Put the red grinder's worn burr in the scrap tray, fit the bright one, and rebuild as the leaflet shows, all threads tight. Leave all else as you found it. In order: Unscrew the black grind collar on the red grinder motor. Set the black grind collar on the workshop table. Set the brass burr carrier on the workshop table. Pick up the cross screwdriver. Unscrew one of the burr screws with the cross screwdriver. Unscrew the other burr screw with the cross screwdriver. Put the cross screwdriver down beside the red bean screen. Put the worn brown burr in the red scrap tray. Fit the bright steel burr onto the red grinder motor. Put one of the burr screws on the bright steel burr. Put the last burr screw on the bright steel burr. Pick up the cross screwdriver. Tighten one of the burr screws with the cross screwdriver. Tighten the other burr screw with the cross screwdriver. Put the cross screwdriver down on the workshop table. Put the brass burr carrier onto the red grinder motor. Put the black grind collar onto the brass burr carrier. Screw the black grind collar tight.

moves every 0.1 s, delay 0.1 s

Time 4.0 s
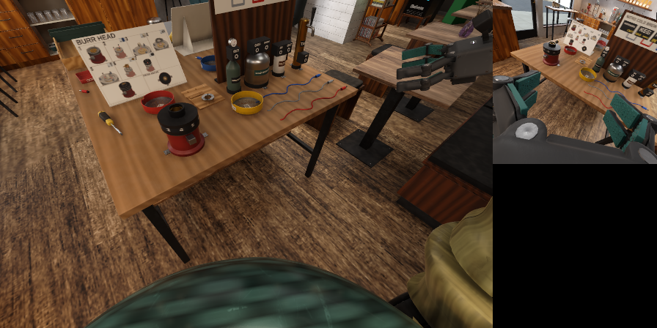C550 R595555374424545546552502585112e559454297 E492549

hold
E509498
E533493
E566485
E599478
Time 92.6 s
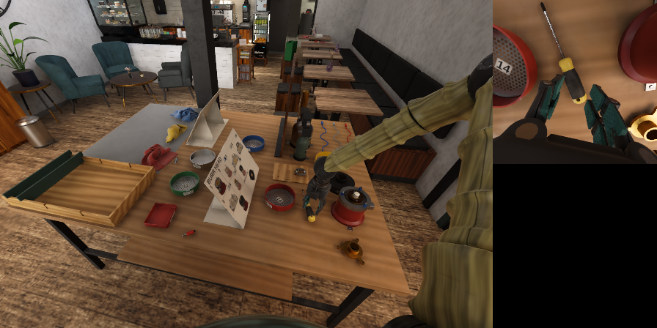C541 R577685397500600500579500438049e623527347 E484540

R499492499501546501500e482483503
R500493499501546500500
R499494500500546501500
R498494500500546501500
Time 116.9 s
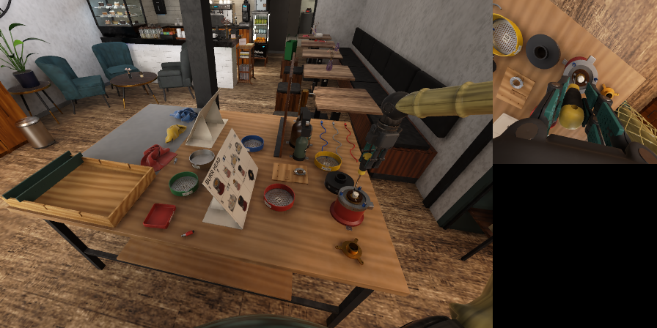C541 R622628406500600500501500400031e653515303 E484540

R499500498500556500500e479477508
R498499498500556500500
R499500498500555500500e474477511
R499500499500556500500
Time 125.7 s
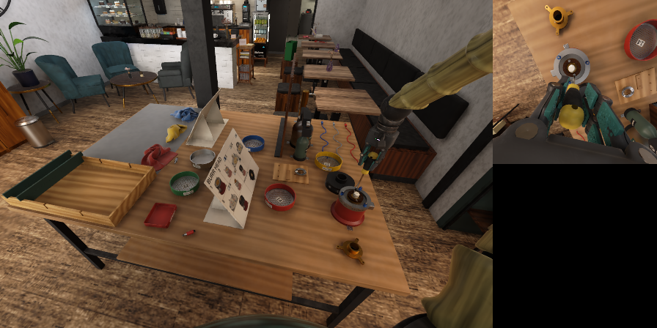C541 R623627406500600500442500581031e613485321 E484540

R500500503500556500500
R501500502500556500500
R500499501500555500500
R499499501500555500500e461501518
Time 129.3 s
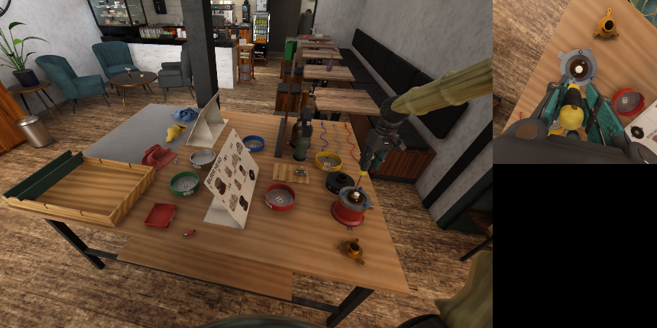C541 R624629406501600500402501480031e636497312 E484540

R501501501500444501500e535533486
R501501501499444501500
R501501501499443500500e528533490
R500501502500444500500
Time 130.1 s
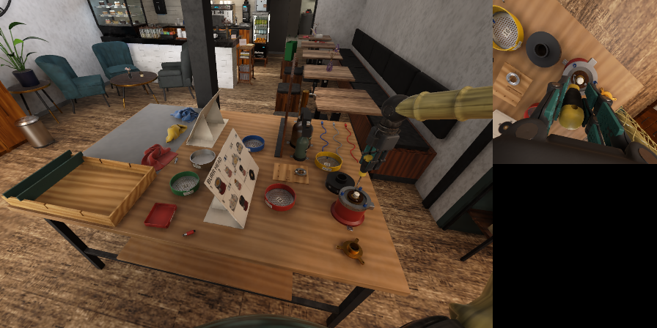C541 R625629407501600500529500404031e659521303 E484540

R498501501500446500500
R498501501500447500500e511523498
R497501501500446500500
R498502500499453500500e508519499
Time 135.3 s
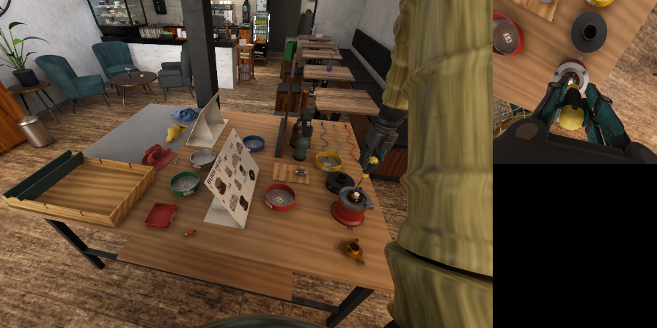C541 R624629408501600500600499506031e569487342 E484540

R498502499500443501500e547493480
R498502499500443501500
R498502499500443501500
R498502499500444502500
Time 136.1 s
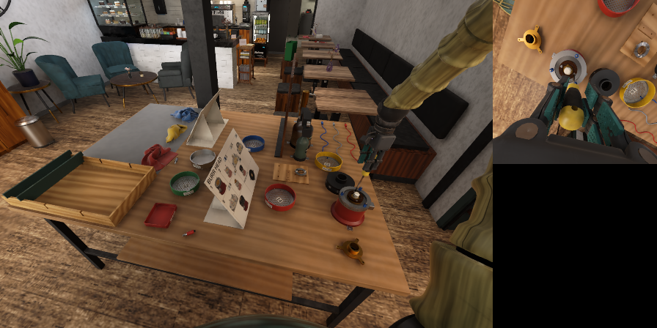C541 R623629407502600500485501599031e602484327 E484540

R499502497500443501500
R501502497500443501500e549519479
R501501497499443501500
R502501498499443501500e548526480
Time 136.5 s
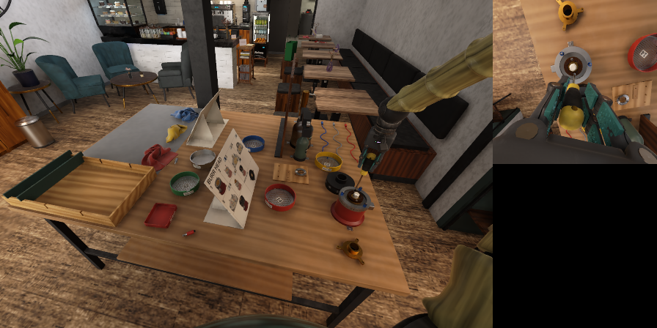C541 R623629406502600501416501554031e621488318 E484540

R502501499499443501500
R502501499499444501500e542530483
R501501500500443501500
R501501500500443500500e536532486
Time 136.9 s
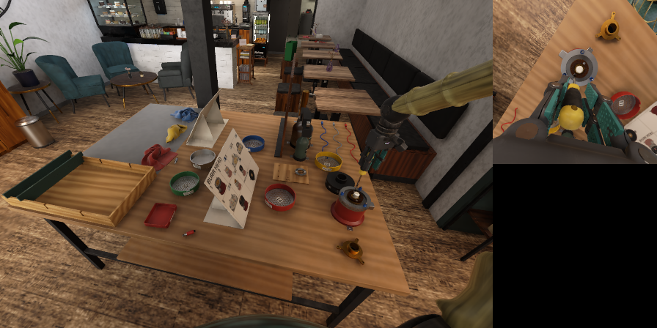C541 R624629406501600500404501473031e639499311 E484540

R501501501500444500500
R501501501500443500500e528532490
R501501501500443500500
R500501501500445500500e522530493
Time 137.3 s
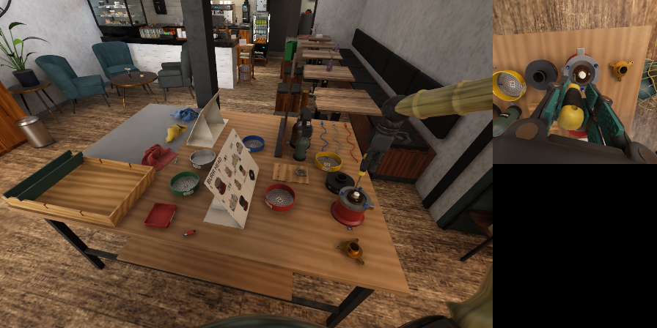C541 R625629406500600500457500410031e652511306 E484540

R500501502500446499500
R499501502500446499500e517527496
R499502502500446500500
R499502501500446500500e513525497
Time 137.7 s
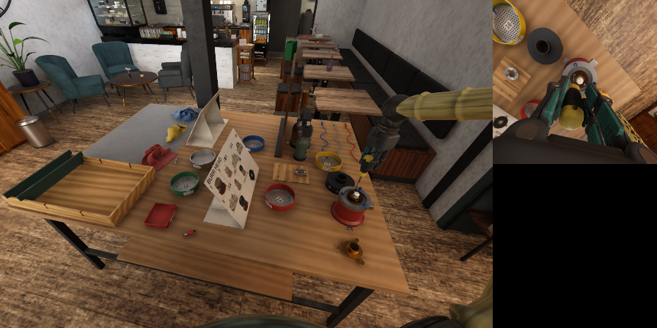C541 R625630407500600500536500407031e660523303 E484540

R499502501500447500500e512524496
R498502501500447499500e510523498
R498502501500447499500
R499502501500460500500
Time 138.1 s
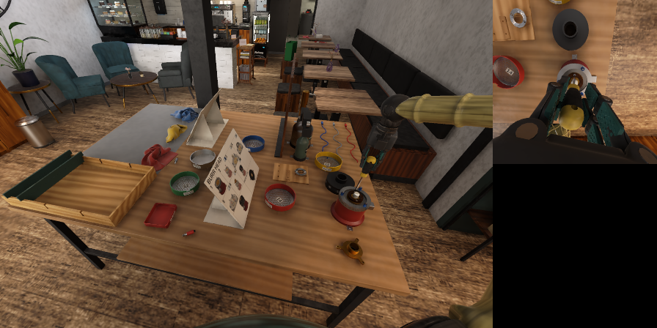C541 R624629408500600500592500462031e665532302 E484540

R500502500500481500500
Re502505499
hold
hold
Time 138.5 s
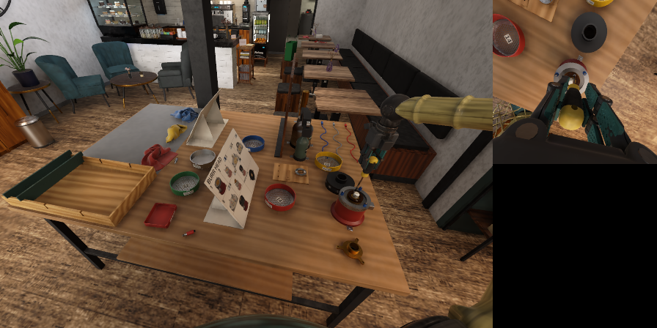C541 R624629408500600500600500497031e667536301 E484540

R500499500
R499495500
R499492500500509499500
R499491500500523499500e496489500
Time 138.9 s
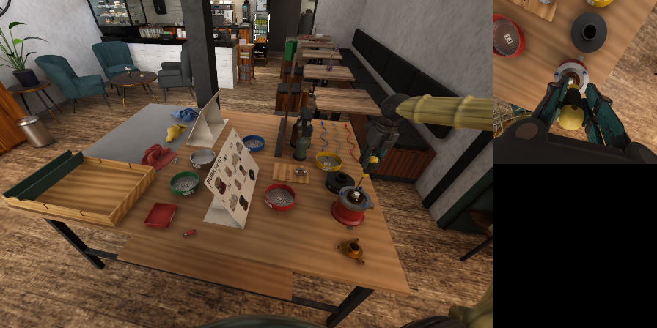C541 R624629408499600500600501497031e667536301 E484540

R498492499500536500500e495486500
R497493497500546500500e493482500
R497493497500551500500e491478500
R497493496500553500500e490477500
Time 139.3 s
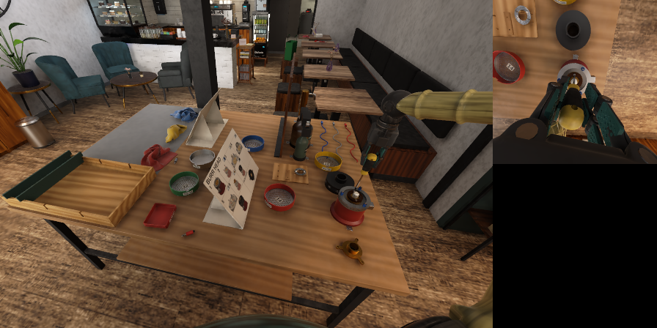C541 R623626407500600499586500450031e663529301 E484540

R497493495500553500500e489476499
R496494494500553500500e487476500
R496495494500554500500e485474500
R497495494500554500500e484474501
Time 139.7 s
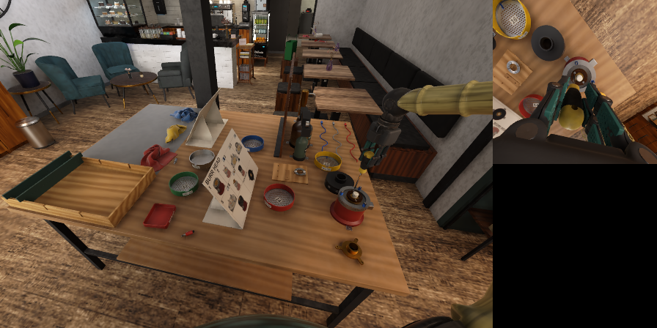C541 R621624405500600500524500403031e656518300 E484540

R497495493500555500500e482473502
R497496492500555500500e479473503
R497496492500555500500e476472504
R498497492500555500500e474472505
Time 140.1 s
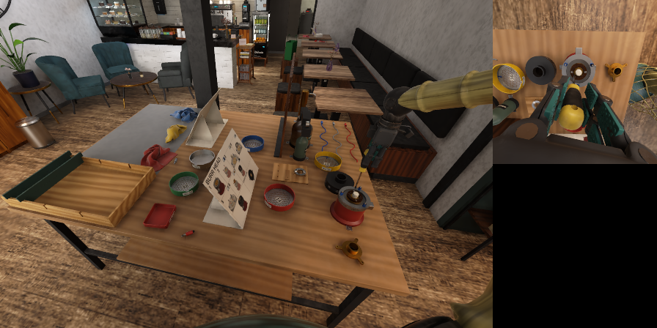C541 R621622403500600500445500417031e648504301 E484540

R499497493500556501500e471471506
R499498493500556501500e468471508
R500499492500555501500e464471509
R499499492500555500500e461473510
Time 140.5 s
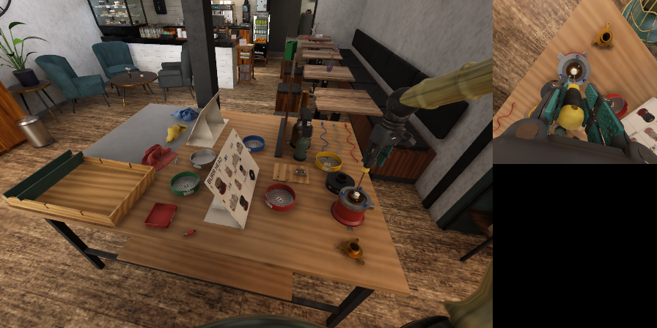C541 R622621400500600500401500486031e636491305 E484540

R497497492500555500500
R495496491500555500500
R496497491500555500500e456479513
R497498492500555500500e457483514
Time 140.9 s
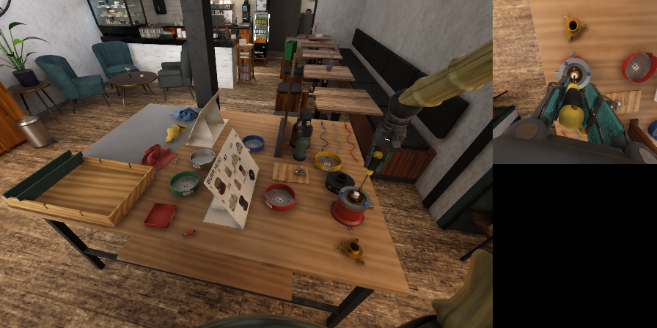C541 R621621397500600500423500564031e618479309 E484540

R498499493500556500500e456486514
R499499493500556500500e456489515
R498499493500555500500
R497498494500555500500
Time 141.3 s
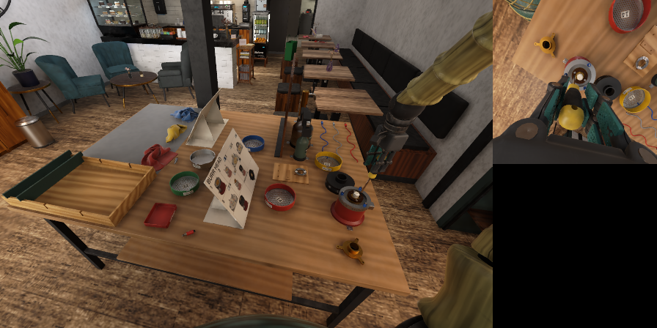C541 R620620393500600500497500600031e599473315 E484540

R497499494500555500500
R498500495500555500500e458500517
R499500496500555500500
R500499497500555500500
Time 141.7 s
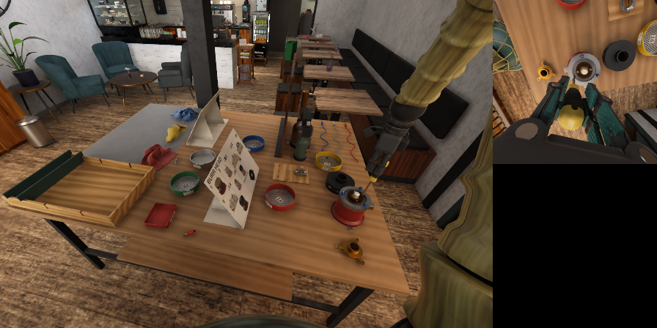C541 R620620391500600500572500569031e580472322 E484540

R499499498500550500500
R498499499500539500500e471507514
R499499499500527500500
R501500499500513500500
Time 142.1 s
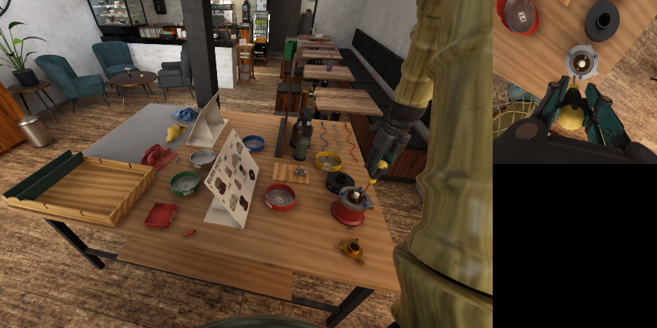C541 R620620390500600500600500503031e563474329 E484540

hold
hold
R499499500500500500500
R500500501
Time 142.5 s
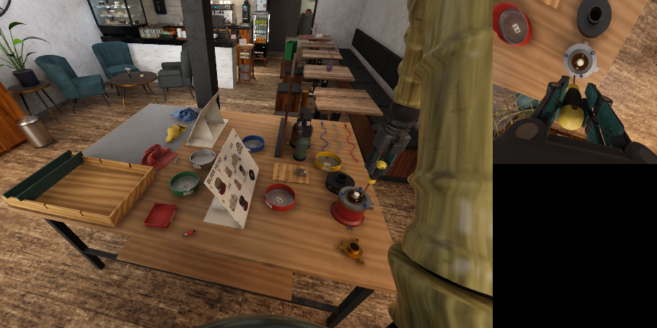C541 R620620390500600500600500492031e561475331 E484540

R502503506
R503507510
R504509512
R504509510
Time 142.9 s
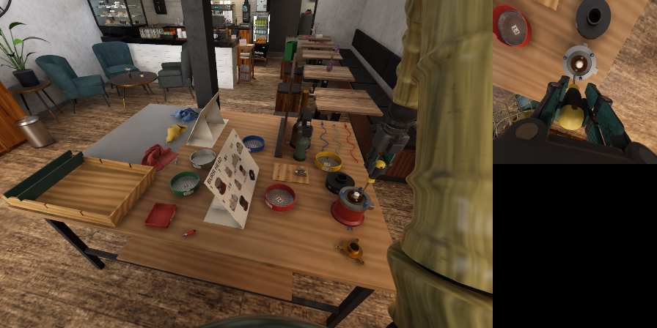C541 R621622393500600500600500491031e561477333 E484540

R502509505
R500510500
R499508499
R499504500
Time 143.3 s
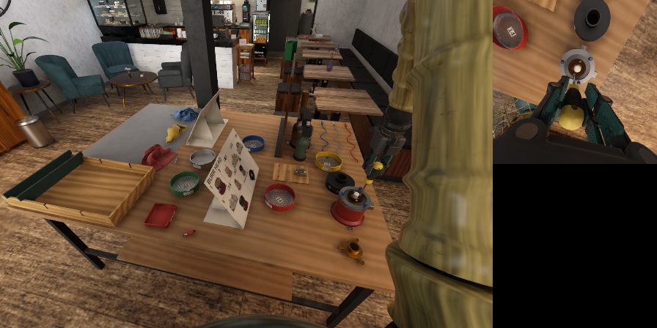C541 R622626396500600500600500491031e563481337 E484540

R499501500
hold
hold
hold
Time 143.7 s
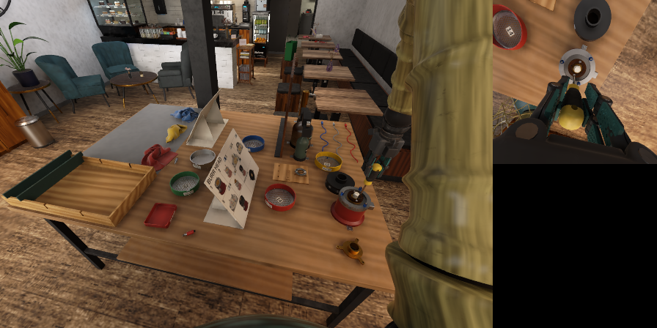C541 R622628396500600500600500491031e564481337 E484540

R499502499
R500504498
R500505499
R500504500
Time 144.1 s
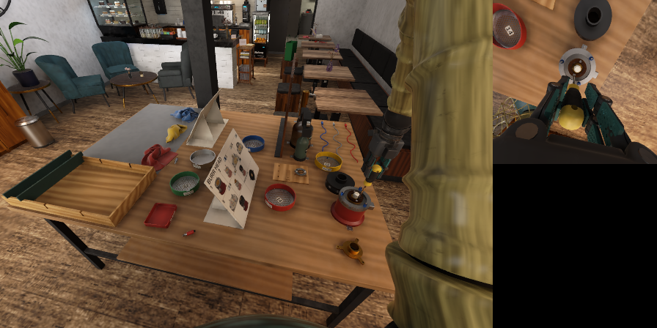C541 R622629395500600500600500491031e564482338 E484540

R499503499
hold
hold
R500503500
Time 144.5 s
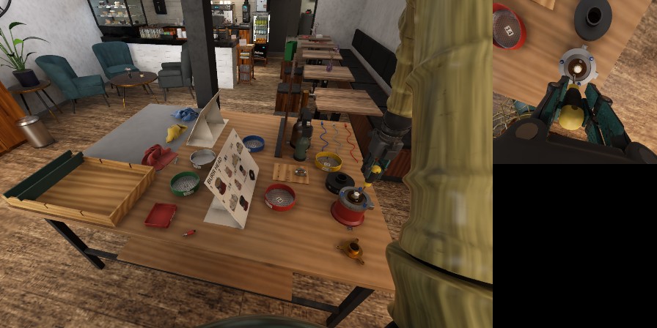C541 R622630396500600500600500491031e565482338 E484540

hold
hold
R499502499500478500500
R498502499500456500500e534492485
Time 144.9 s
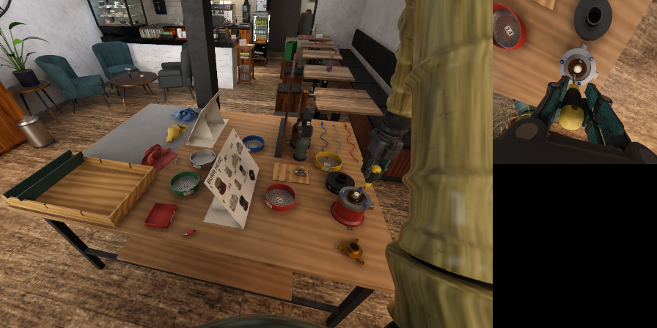C541 R622630396500600500600500491031e565482338 E484540

R499502499500447501500
R499502499500447501500
R498501499500447501500e543495480
R497501499500447501500
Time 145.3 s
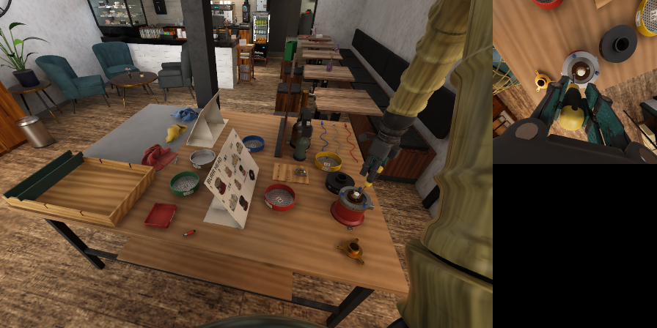C541 R621630395501600500574500567031e578479332 E484540

R497501498500447501500
R498501497500447501500e546501480
R499501497500447501500
R499501497499447502500
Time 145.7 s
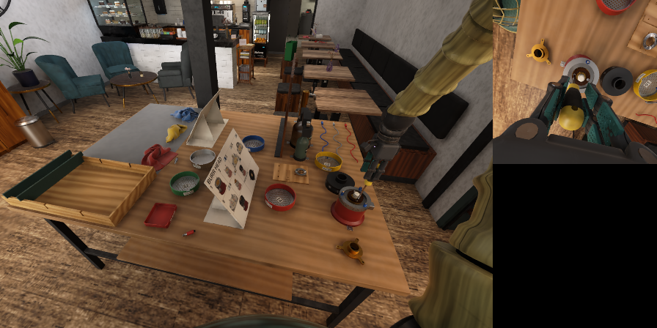C541 R620630394502600500504500600031e594478324 E484540

R499501498499447502500
R500502497499447501500e547513479
R501502497500447501500
R501502497500447501500
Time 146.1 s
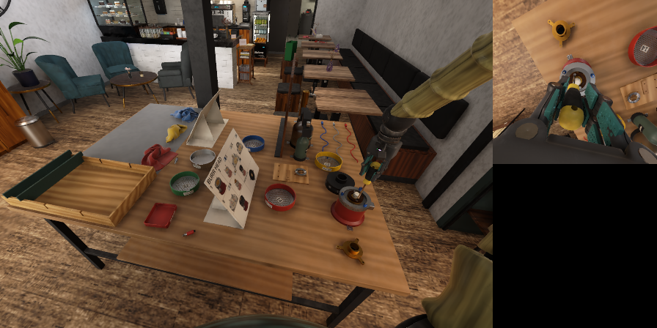C541 R620630394502600500438501579031e612480316 E484540

R501502498499447501500e548521480
R501502499499451501500
R501502499499469502500
R500502499500489502500
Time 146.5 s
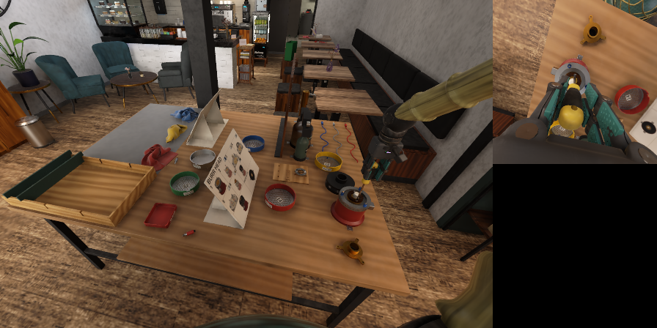C541 R621630393502600500401502513031e629487308 E484540

hold
hold
R500498499e499499499
R501494499500503501500e493494500
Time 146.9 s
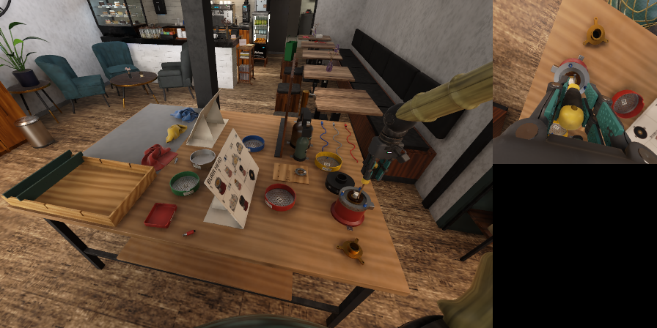C541 R621630393501600500400501503031e632489307 E484540

R500493500500517501500e478486507
R498494500500532500500
R496496500500540500500
R495497499500546500500
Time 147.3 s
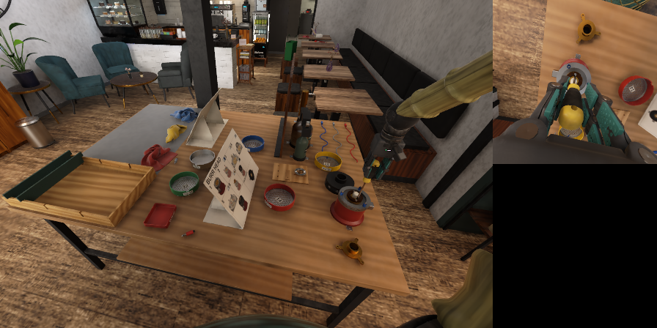C541 R621628393500600500406500535031e622483309 E484540

R497498499500551500500e462489518
R499499501500552500500
R501501502500552501500
R500500502500552500500e462495519
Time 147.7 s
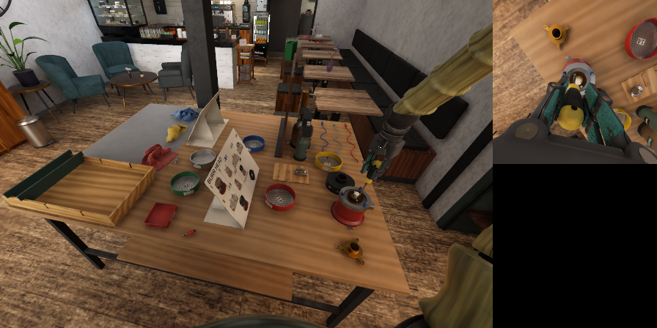C541 R621628394500600500456500590031e606478317 E484540

R499499501500552500500
R498498501500553500500
R500499501500553500500
R501500501500552500500e461503519
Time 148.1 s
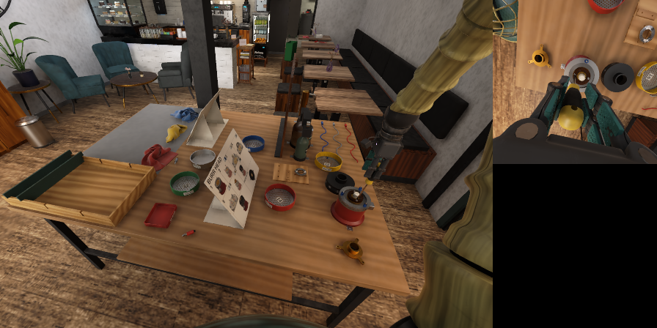C541 R621628395500600500534500594031e590476325 E484540

R501500501500552500500
R501499500500552500500e462507518
R500499500500552499500
R500500500500553499500e463512519
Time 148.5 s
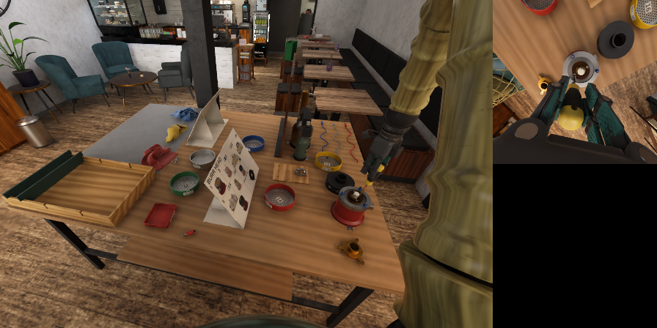C541 R621628395500600500591500542031e572478333 E484540

R500501500500544500500
R501502500500523500500
R501503499500507500500
R500505499
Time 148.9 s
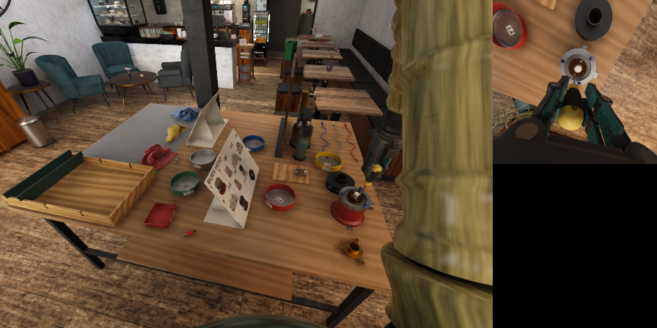C541 R622628395500600500600500492031e561483339 E484540

R499505499
hold
hold
hold
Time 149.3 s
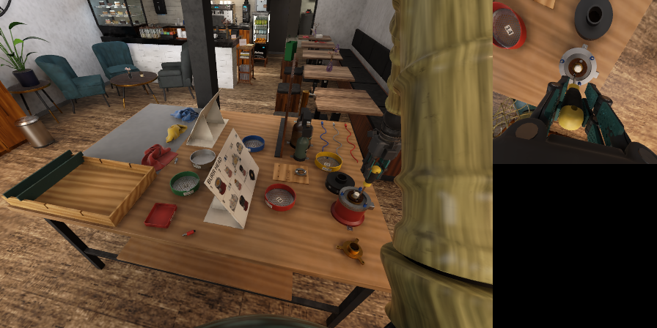C541 R622630395500600500600500491031e561483340 E484540

R500502499500477500500
R499502499500453500500
R499502498500444500500
R499502498500443501500
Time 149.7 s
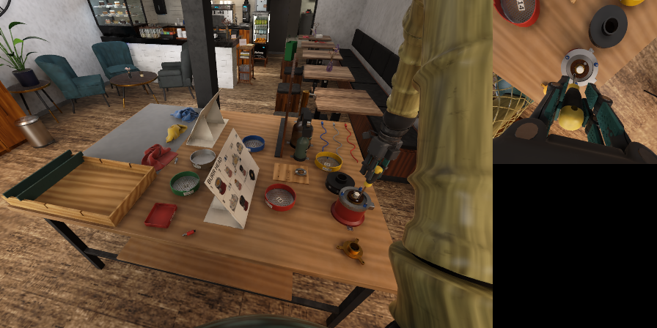C541 R621630395501600500594499535031e567481337 E484540

R498502499500443501500e548493479
R498502499500443501500
R499501499499443502500
R499501498499443502500
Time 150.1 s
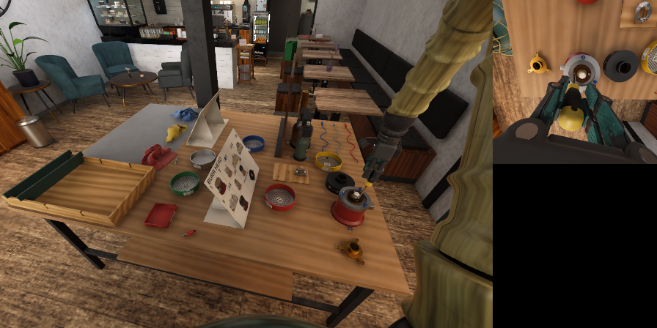C541 R621630394502600500536499593031e583477329 E484540

R499501498499444501500e549503478
R499501498500443501500
R500501498500443501500
R501501498499444501500
